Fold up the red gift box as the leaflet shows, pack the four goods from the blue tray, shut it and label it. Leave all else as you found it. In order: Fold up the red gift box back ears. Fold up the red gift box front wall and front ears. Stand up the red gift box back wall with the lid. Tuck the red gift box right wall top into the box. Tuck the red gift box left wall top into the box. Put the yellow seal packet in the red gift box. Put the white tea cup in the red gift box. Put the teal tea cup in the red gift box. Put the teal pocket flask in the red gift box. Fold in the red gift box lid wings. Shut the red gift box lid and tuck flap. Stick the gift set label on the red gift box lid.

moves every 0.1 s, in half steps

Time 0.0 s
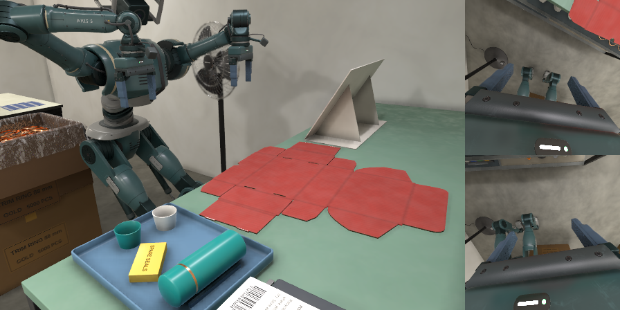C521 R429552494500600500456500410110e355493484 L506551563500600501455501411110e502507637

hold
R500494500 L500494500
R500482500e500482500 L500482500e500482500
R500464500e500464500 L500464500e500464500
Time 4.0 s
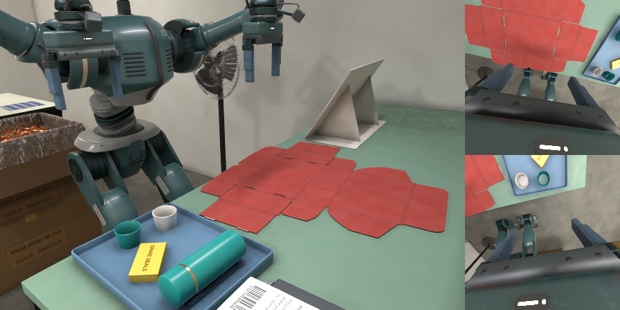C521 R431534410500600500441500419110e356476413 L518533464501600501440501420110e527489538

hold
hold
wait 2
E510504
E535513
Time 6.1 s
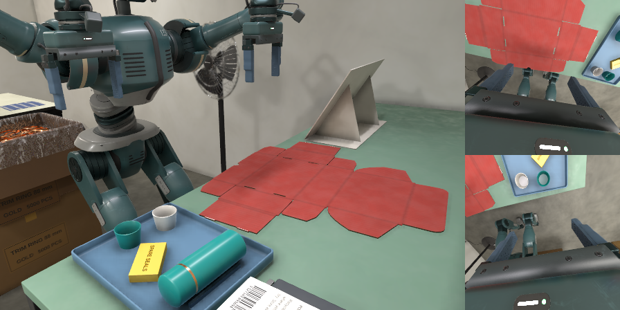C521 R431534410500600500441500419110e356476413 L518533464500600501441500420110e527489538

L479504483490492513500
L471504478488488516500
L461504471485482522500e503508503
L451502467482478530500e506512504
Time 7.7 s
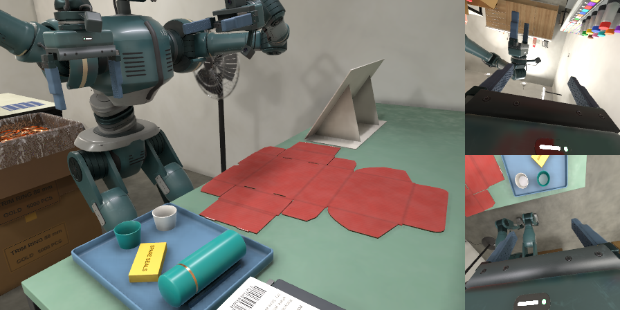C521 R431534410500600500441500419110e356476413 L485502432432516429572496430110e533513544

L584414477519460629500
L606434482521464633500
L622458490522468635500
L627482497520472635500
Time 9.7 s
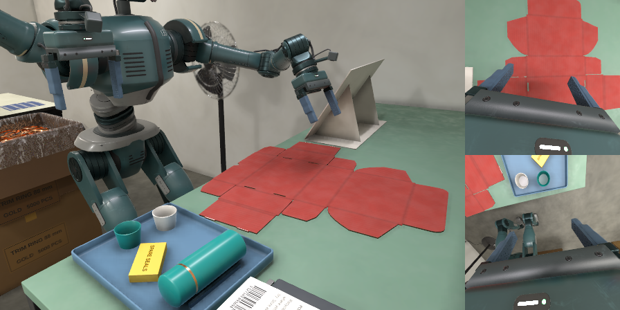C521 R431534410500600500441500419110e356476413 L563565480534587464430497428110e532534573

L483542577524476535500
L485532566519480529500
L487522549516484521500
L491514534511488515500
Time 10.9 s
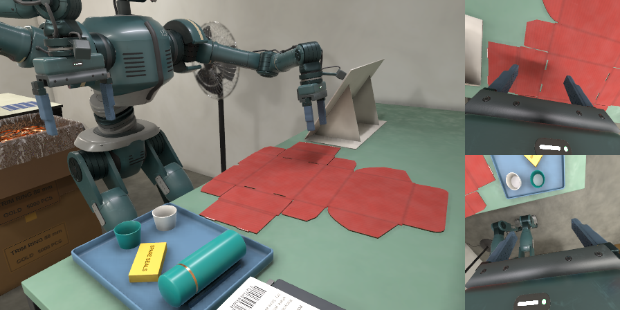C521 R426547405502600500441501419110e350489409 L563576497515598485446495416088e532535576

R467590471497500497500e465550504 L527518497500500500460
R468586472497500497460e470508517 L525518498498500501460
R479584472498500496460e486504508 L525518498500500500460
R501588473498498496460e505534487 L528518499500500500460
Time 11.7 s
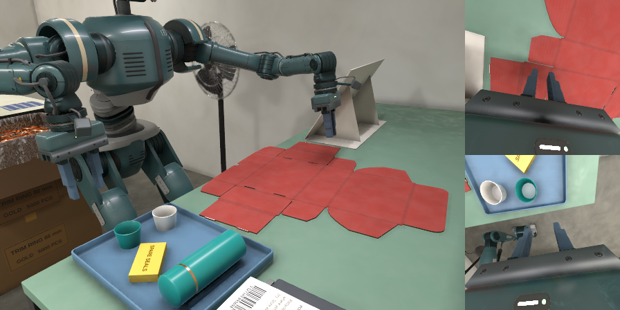C521 R428577398507600498443502418039e349521404 L573583496514598485446495416016e532536572

R588512507498500496461e592638481 L523516497
R605514511498498496500e615614484 L528518499
R615516513498498496500 L530520498
R615516513498498496500 L530520498
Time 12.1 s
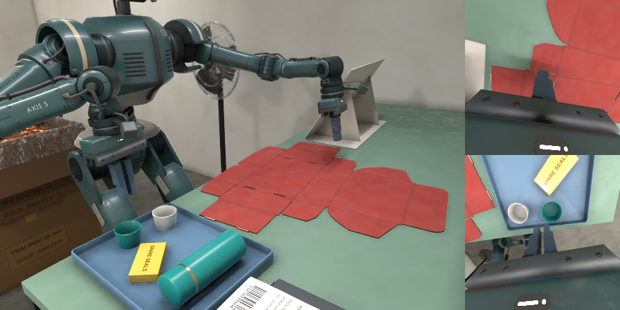C521 R449579400510599497444503418003e371545401 L579587496514598485446495416000e532537569

R612516512498498495500e607528495 L529520501
R610516513e600514498 L528522503
R611516510498500495500 L525524507
R614516511499500494500 L522526510
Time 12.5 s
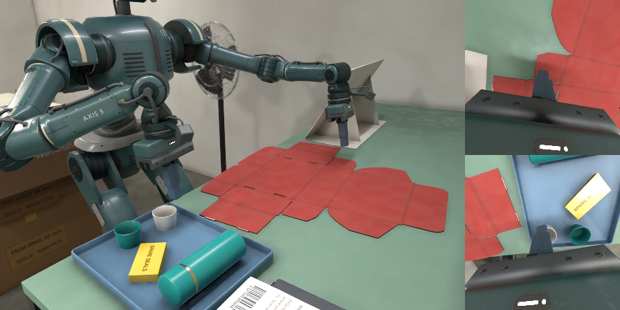C521 R472583402512599495444503417000e394551401 L584591496514598485445495416000e532538566

R612516512499498494500 L519526514499498498500
R612516512499498494500 L514526518
R611518510 L513526520
R614518511499500494500 L512526519
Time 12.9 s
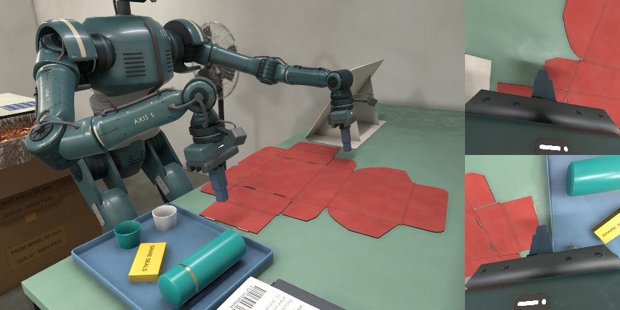C521 R496586405515599495445504416000e415552406 L587597500515598485446495416000e531540566

R611518510499500494500 L510522513
R611518510499498494500 L506516508
R611518510498498495500 L502514505
R602528510498500495500 L501512502
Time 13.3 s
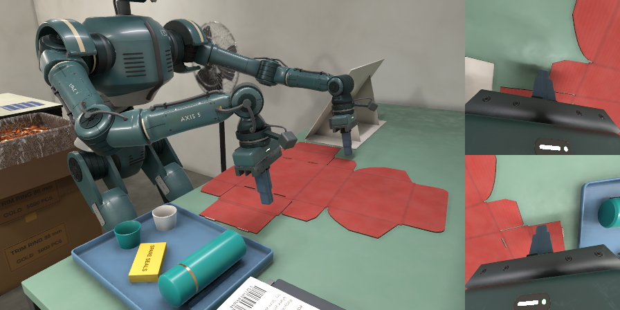C521 R519589407518598494447504416000e435547416 L589601502515598485446495416000e531541567

R570556506499500494500 L500510500
R536576502 L500508500
R512568497 L500510500
R504544498 L500508500
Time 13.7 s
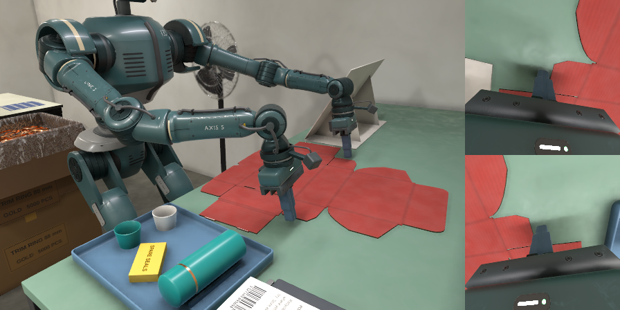C521 R529601408520598493447505415000e444547424 L589603502515598485446495416000e531542566

R499520498 L500506500
hold
hold
R510506518500498500500 L493504494
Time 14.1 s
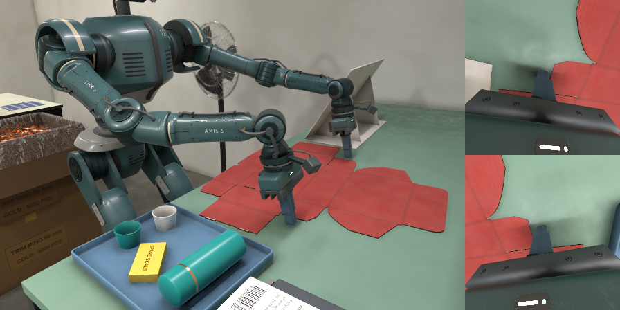C521 R529602408521598493447505415000e444547425 L589603502515598485446495416000e531542566

R519500533500496500500 L490502491501502502500
R519494533 L492502491
R507484512
R502474505
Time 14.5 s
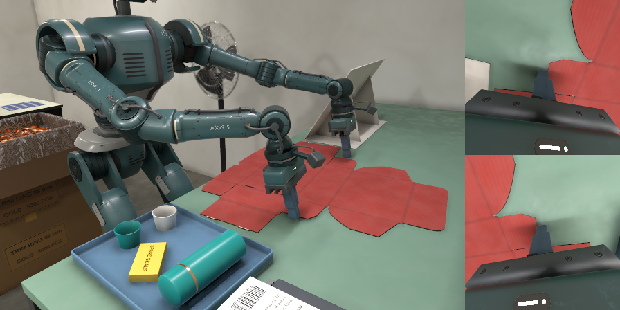C521 R532601413520598493449504414000e446547427 L588603502515598485446496416000e531542566

R504464509
R510456518
R515452524
R522458534
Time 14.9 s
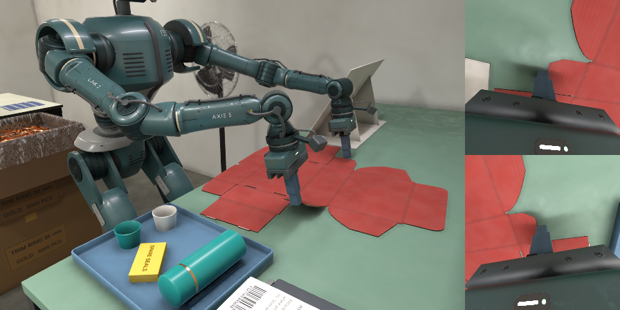C521 R533593415520598492448504414000e447544426 L588603502515598486446496416000e531542566

R526464543
R532482554
R535498561504498500500
R538520566505498498500
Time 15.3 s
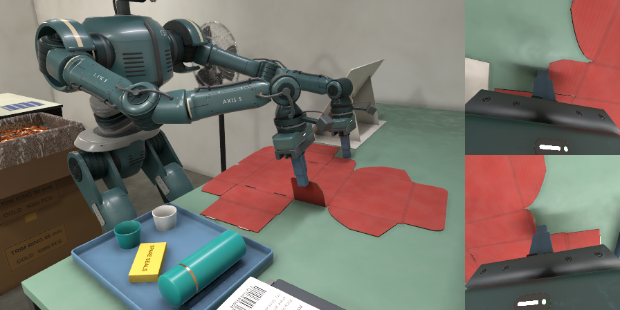C521 R539587424520598493449505414000e453540432 L588603502515598486446496416000e531542566

R536524558507500495500
R531532552507500490500
R528540544506500489500
R521548532507500490500
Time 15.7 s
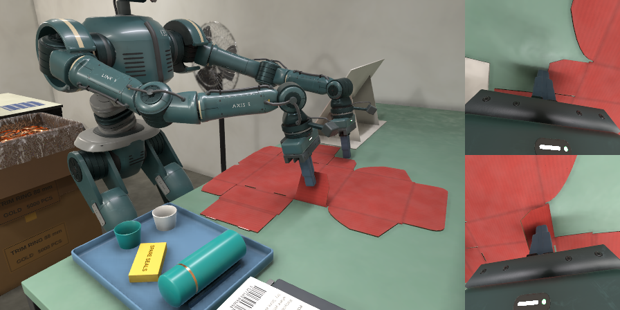C521 R545593436526597497450511414000e456542440 L588603502515598486446496416000e531542566

R513548520506500493500 L498502495
R506540508 L496502491
R502526504 L493500488
R500514500 L493494488
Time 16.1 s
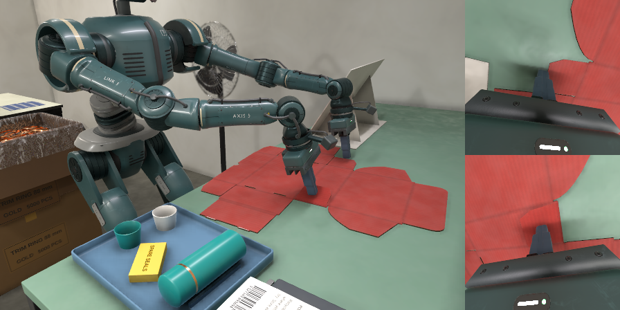C521 R547600438529596499450515415000e456544442 L588603501515598486446496416000e531542566

R501514502 L494486487e504488500
L493474484
R501514502502500499500 L489464481
L484456474
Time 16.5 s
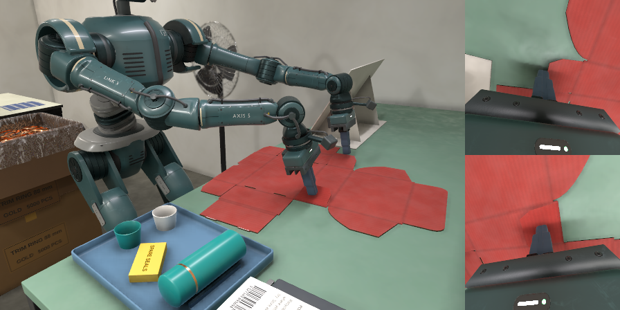C521 R547600438529596499450514415000e456544442 L587598500515598486446497416000e531540566

L481454467
L474460457
L469470450
L463488440
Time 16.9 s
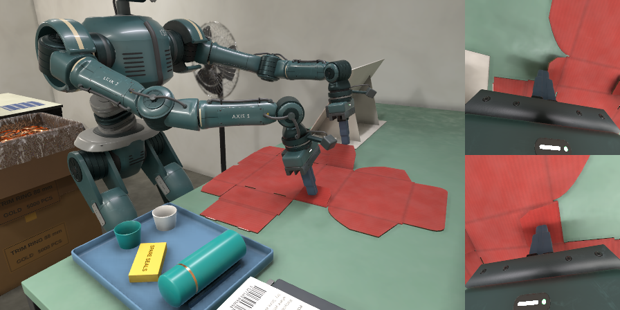C521 R547600438530596499450515415000e456544442 L583588494516598486446496416000e532537564

L459506435
L461522436497502503500
L466522443495500502500
L469534448493500505500
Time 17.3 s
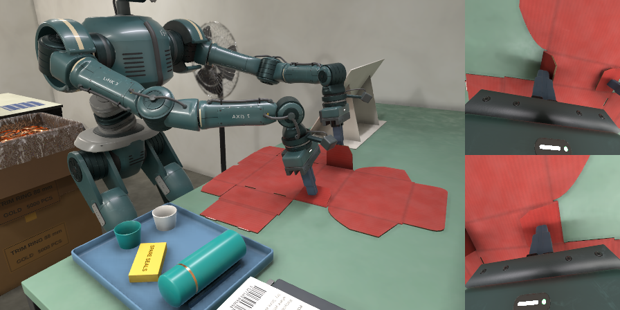C521 R547600438530596500450515415000e456544442 L576590483514598484445494417000e532539557

L472542456492502506500
L481550467492502506500
L488550477493500505500
L494540487
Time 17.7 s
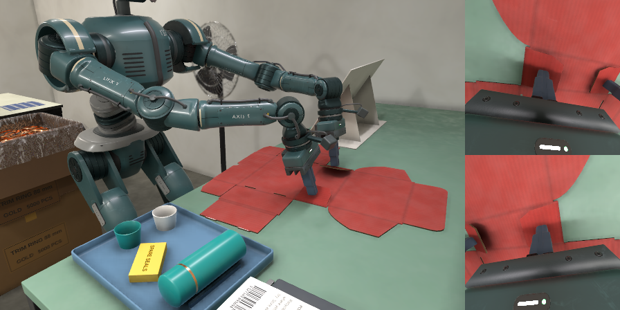C521 R547600438530596500450515415000e456544442 L570600475510597478445487417000e529544553

R499514503 L500526496498502501500
R489514509501508502500 L500518500500510500500
R477508517501516502500 L498516501502516499500
R478470514498514501500 L498498501504512500500e504488498
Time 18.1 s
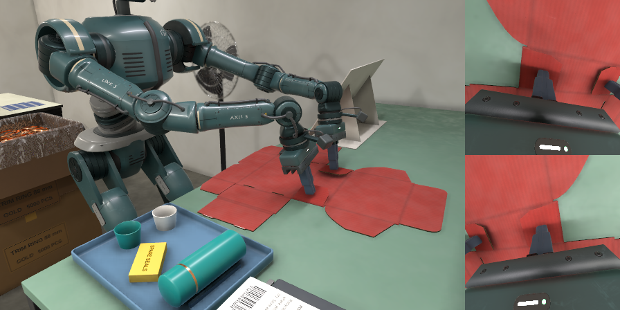C521 R545600440530595498446515417000e454547440 L570601474509597477441487421000e529544552

R488428507497506499500 L498476501507506501500
R490398507494502496500e495478469 L499456503506500499500
R479408516494502496500e491484469 L499444503506500499500
R452450536492502497500 L501446502506500499500
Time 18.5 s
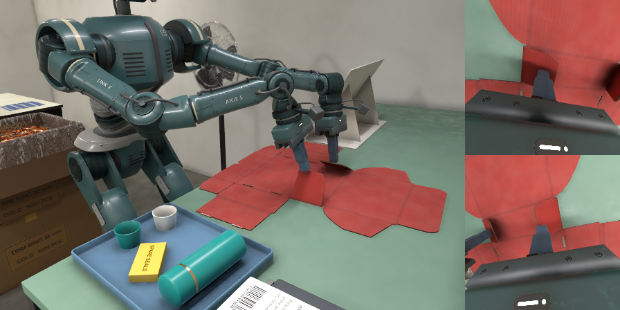C521 R543585441532595494443514419000e451546434 L569595474508598481439490421000e531540551

R430488555493500499500 L500448500506500499500
R416510567493500499500 L494450501506498499500
R414512568495502498500 L486458502507498501540
R414514568495502498500 L470476500507500501540
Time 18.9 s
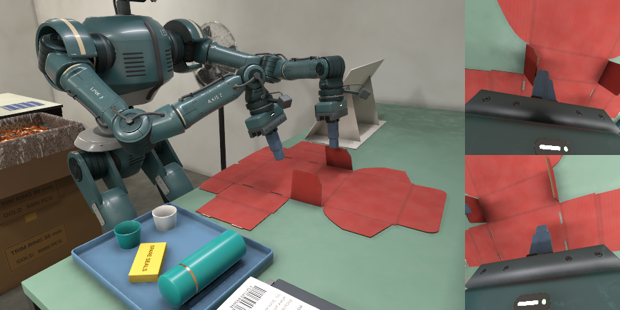C521 R526582455534593488443511419000e443556431 L568583474508599486440494420003e532535550

R414514568493502499500 L456492500509500500540
R417512569493500499500e472536506 L450500500508498499540
R417512569492502497500e475532509 L447504499506498499540
R417512569494502496500e480532515 L449510498507500501540
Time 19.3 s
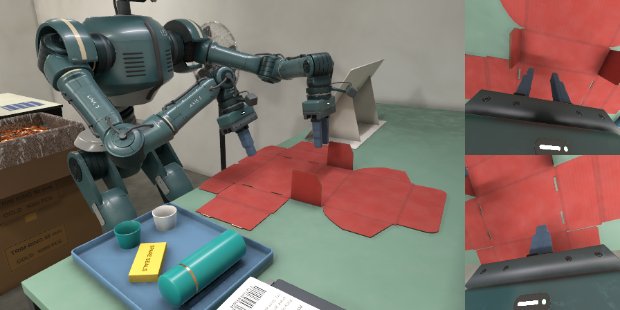C521 R511584467536592485442509419000e437564432 L560582474509599491440498420035e532536550

R416514572495502498500e482532523 L454518499507500501540
R417518569493500499500e483532527 L467532499505500502540
R418526567493500499500e482532530 L480544500503500503540
R423546560e474536526 L489552500504500505540
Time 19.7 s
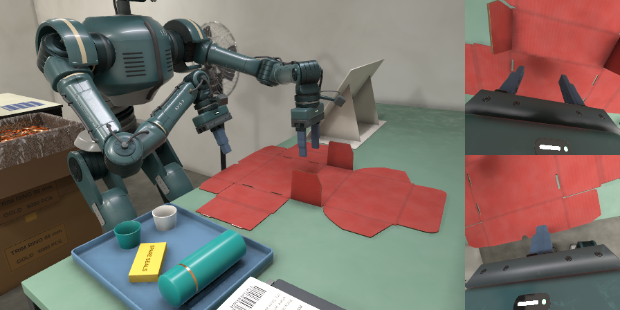C521 R492588483539590479442507419000e433570437 L551588474507600495440501420075e531539550

R435558550 L493548499
R459542531 L497530499501500502500
L500512500
R498502501
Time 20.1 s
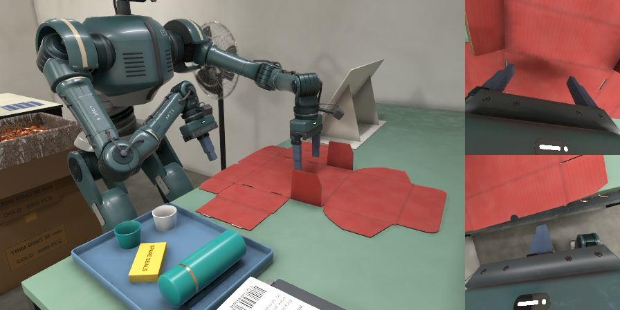C521 R482595490539590479442506419000e428575440 L550595474506600496440501420106e529542549

L500500500
R503508497 L500504500
R508540483500496500500 L504528494500494500500
R515570469500492500500 L507554490500492500500
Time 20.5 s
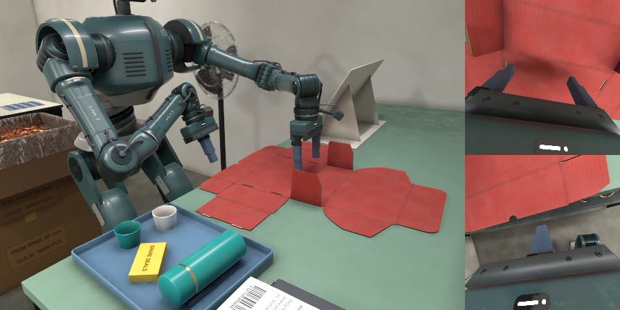C521 R483599489539590479443506418000e427576439 L551597474506600496441500419106e529543549

R528560464500492500500 L505556491500494500500
R537526469e499488477 L501540497
R529488481 L502528499
R517464488502500499500 L501528502
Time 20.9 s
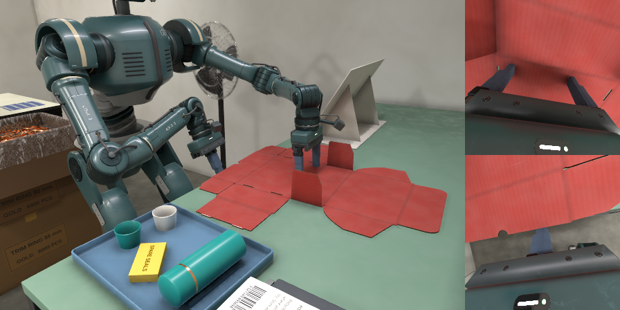C521 R488606483540590480446506416000e424574434 L551602472506600496443500418106e528545547

R519444489507498497500
R533432481512498497500 L499528503501500502500
R548432470515498500500 L499528503
R560440463519498503500
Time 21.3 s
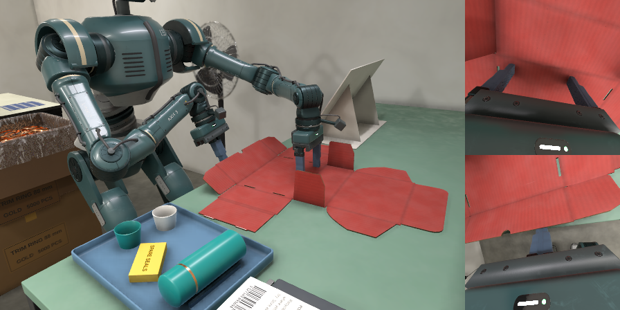C521 R493593480540591488447512416000e427571431 L552602472506600496445500417106e528545546

R566454456521496504500e521468478
R569468452522496506500
R571484452522496506500
R570496454522498506500
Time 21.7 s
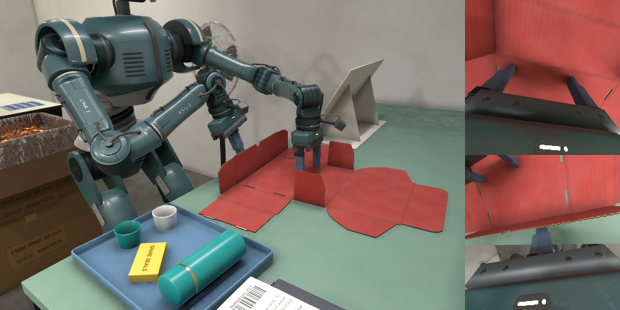C521 R506587471536593503449523417000e431565428 L552602472506600496445500417106e528545546

R561516460514498503500
R550532465
R537544475
R525544482
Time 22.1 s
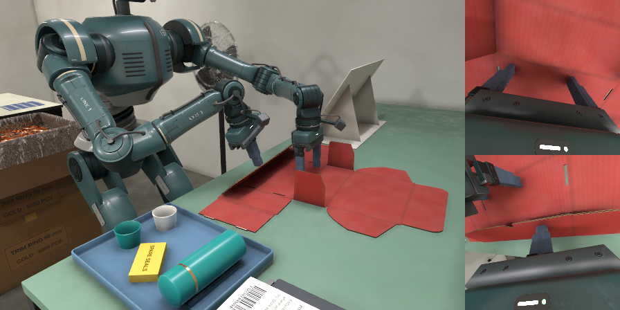C521 R516591465534593510449527418000e433564428 L552602472506600496445500417106e528545546

R517544488
R515550489
R509552492
R508552492500502504500
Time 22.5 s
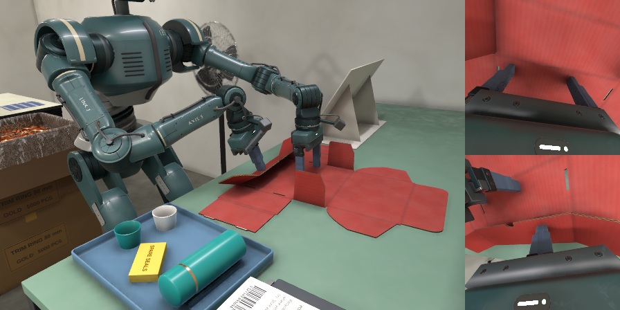C521 R518594464537593509450528418000e432565429 L552602472507600496445500417106e528545546

R506554493
R505556496
hold
hold
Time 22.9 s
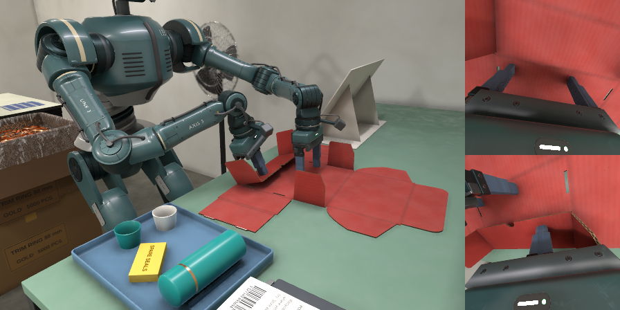C521 R519597463537592509450528418000e432566429 L552602472507600496445500417106e528545547

R496534502
hold
hold
hold
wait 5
